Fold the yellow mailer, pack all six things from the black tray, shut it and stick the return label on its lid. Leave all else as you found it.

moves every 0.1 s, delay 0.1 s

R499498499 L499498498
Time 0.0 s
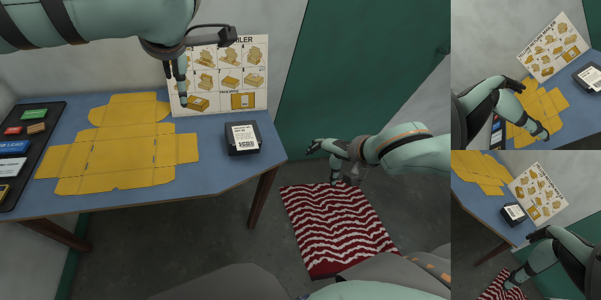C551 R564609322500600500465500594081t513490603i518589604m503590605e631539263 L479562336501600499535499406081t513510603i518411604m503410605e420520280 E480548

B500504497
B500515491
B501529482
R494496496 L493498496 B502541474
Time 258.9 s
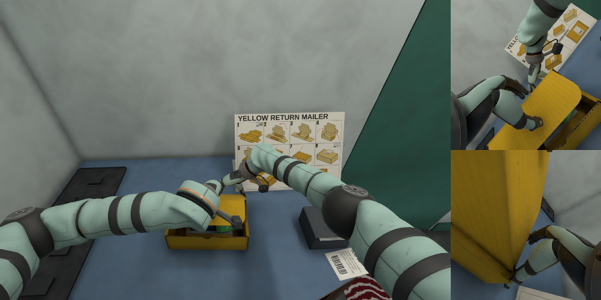C539 R506648367500600507400499506079t512493604i518585606m504585605e556580302 L494619335502598519489519402052t513493604i517429605m503429605e416588294 E500535

Ri499500499 L501516510
Rt501499500 L500515512
Ri500501500 L499516506505500499500t500498501
Rt502500500 L499517497511500499500
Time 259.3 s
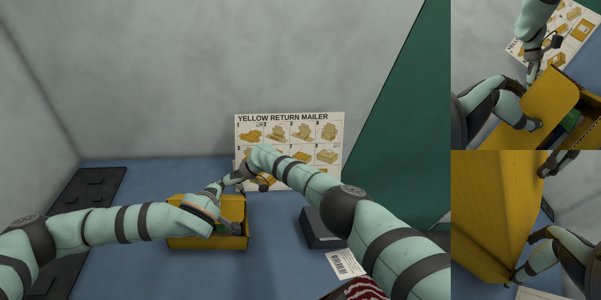C539 R506648368500600507400499506079t512493604i517583606m504585605e555580302 L494626339503596527490527404053t512494604i517429605m503429605e416591292 E500535

L499517491515500498500t500496501e496515489
L500518489517500498500
Rt501499500 L499518490518500498500t501494500i500505501m500502500
L499517491517501498500t501493500i500506501m500503500
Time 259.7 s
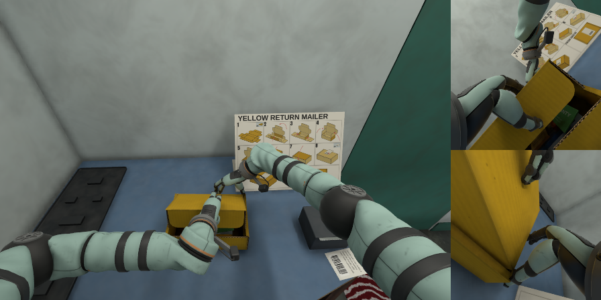C539 R506647368500600507400499506079t513494604i518585606m504585605e555580303 L494633336505587549491549414053t512494605i517428605m503429605e415599286 E500535

L500511494511501499500t501494500i500506500
hold
hold
hold
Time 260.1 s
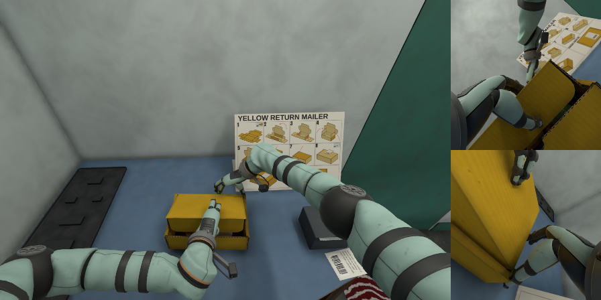C539 R506647368500600507400499506080t513493604i518585606m504585605e555580302 L494636335506582557490557419051t512493605i517429605m503429605e415601284 E500535

L499500496493500501500t500496500i500504500m500502500
L498501494485500501500t500499500i500501500m500501500e497492505
L498503493482500502500t500501500i499500500m500499500
Rt499500500 L498504494483500502500t500501500i500499500
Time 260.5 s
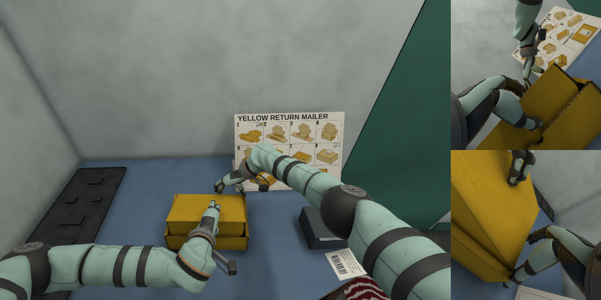C539 R506648368500600507400499506080t514493604i518585606m504585605e555580302 L493637332505591541490542410054t513494605i517428605m503427606e414599285 E500535

L499506495484500502500t500502500i500499500m500499500
L499509495485500502500i500498500m500499500
L499512497488500502500t500501500i500499500e503495505
L500512498490500501500
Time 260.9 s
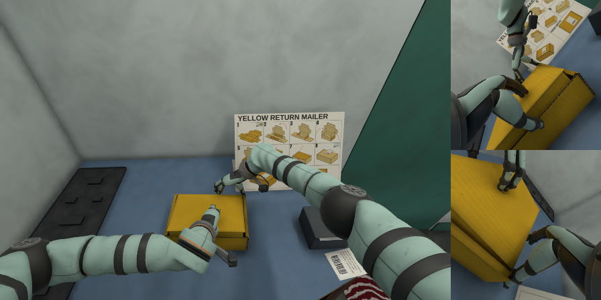C539 R506648368500600507400499506080t513493604i518585606m504585605e555580302 L493641330502598521488521403058t513496605i517425605m504424605e415598287 E500535

L500507498
L500502499498500500500m499502500
Lm499503500
L500499499m499504500
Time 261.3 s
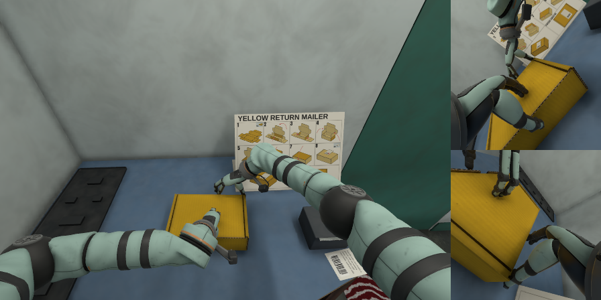C539 R506648368500600507400499506080t513493604i518585606m504585605e555580302 L493644330502599516488516402059t513496605i517425605m503423605e415598287 E500535

R500495498t500503500i500500499m500497500
R500479499t500509500i500494500m500491500 Lm500504500
R503464499500501500500t500512500i500491500m500488500e527479507
R513465493502502502500t500511500i500494499m500488500 Lm500504500
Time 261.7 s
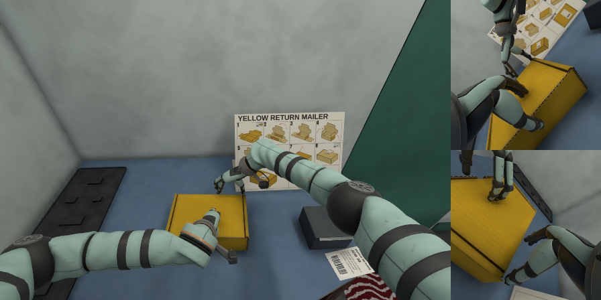C539 R506640368500600507400500507065t513501605i518578607m504577605e562575304 L493643330502599516488516402058t513496605i517425605m503425605e415597287 E500535

R524471485503504504500t500511500m500488500
R533476481503505505500t500512500i500495499m500488500
R537481479503505506500t500512500i500491500m500489500 L500496499m500504501
R537482478504505506500i500490500m500495500 L500485499
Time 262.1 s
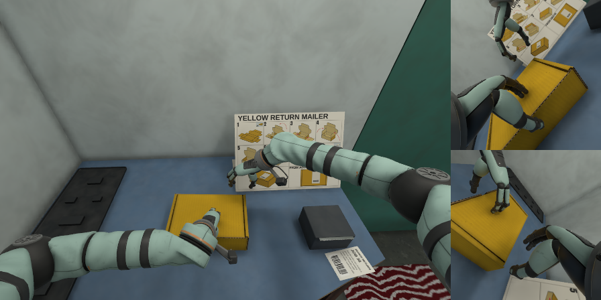C539 R518629361494599513401492514040t513514605i518571606m504563605e589568300 L492643330502599516488516402057t513496605i517425605m503427605e415597287 E500535

R537482478504505506500t500503500i500490500m500497500e549490476 L499473500500501500500i500499500m500499500
R537482479504505507500t500502500i500495500e544490473 L496475501500504501500t500501500m500497500
R536483479504505506500t500500499i500498500 L494482502500508502500m500496500
R535485479504505506500t501509498i500494499m500496499 L491487504500512502500
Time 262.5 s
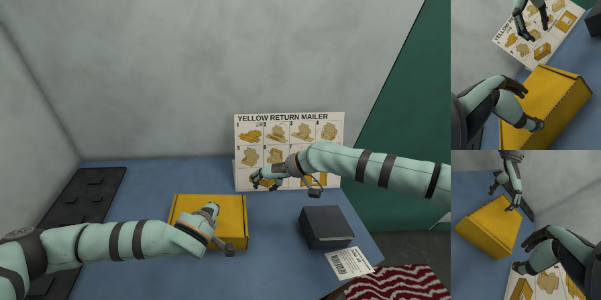C539 R534622353486597521404482521031t513518605i518562606m504560605e610563288 L491634331502599515482516403058t513496605i517425605m503426606e412592289 E500535

R535489479504506507500t500501500i500497500m500499500 L489490505500515502500
R535492479506507508500t500506499i500494499m500498499 L488492506500517503500
R535496478507508508500t499497501i500501500m499502501 L487494506500517503500
R534501477507509509500i500501500 L487495506500517502500
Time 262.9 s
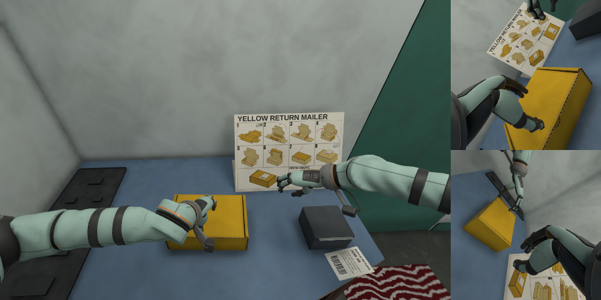C539 R550618344479592532409469529023t513523604i517557605m504558605e624563271 L486631334501599515458514410059t513496605i517425605m503424606e403583289 E500535

R534504476507509510500 L488495505500516502500
R533505477507509510500t500498500 L488495505500515502500
R533506478508509510500 L488496505499515502500
R532506477508509510500 L489496505499515502500e491477501
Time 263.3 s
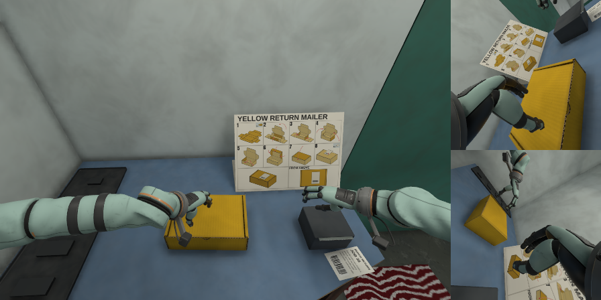C539 R564620335470584545420452536028t512519604i518559605m503560606e633572249 L481630336501599515437512423059t513496605i517425605m503424606e397574288 E500535

R533506477508510510500e498544441 L489496505500515503500
R534506477508510510500e488551440 L488496505500515503500
R535506477508510510500e478552442 L488496505500515502500
R534507477508511509500e470549447 L488496505500516502500
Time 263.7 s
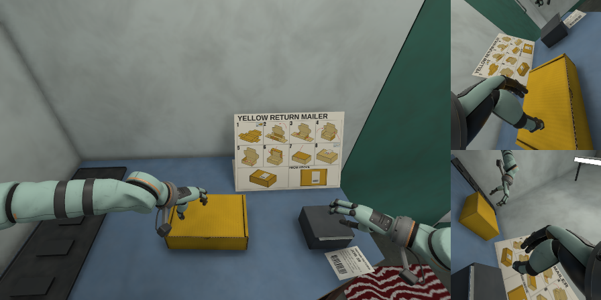C539 R578622326465573558434437540028t512519604i518559605m503560606e629591223 L476628339501599515420510440059t513496605i517425605m503424606e394565288 E500535

R533508478508511509500e463546454 L488496505499516503500
R531510478508510509500e457544462 L488496506499515503500
R528513478508510509500e453541470 L488495506500515502500
R524517478508510510500e449538478 L488496506500515502500
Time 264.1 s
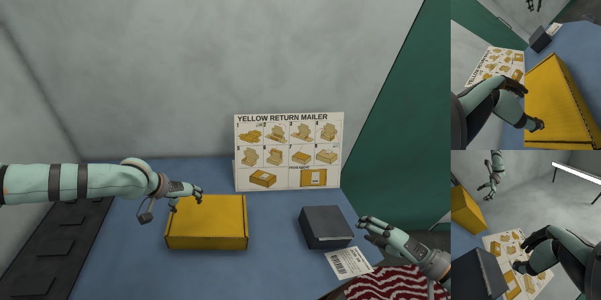C539 R592626317465561572450424540028t512519604i518559605m503560606e611610206 L471627342501599514408506461059t513496605i517425605m503424606e394556290 E500535

R521520478508510510500e447534486 L489496505500515503500
R518524478508511510500e447530493 L489496505500516503500
R516527478508511510500e449526500 L489495505500515502500
R514528479507510510500e453521506 L491496503500512502500
